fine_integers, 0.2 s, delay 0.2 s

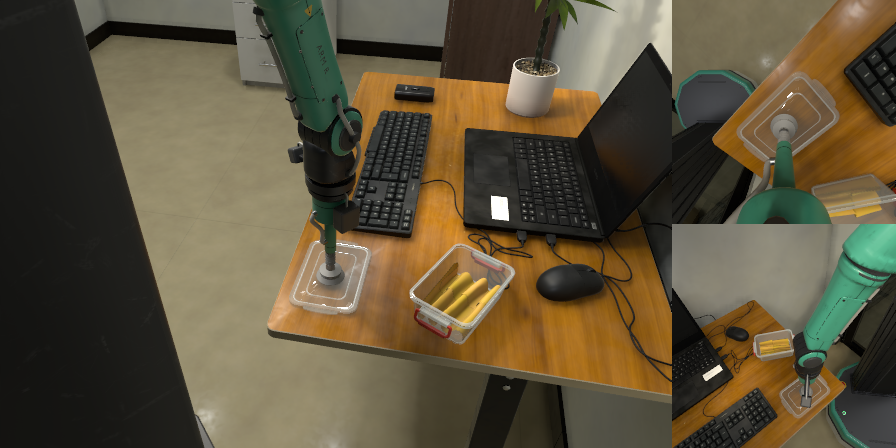R 166 -427 2, 0 1 -100, 8 -100 -1, 40. Camera -365 -88 636, 64 -42 -64, -55 -83 0
16553,-42704,156,-31308,-1209,15,4000

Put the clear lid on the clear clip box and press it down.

16495,-42603,130,-31309,-1210,10,0
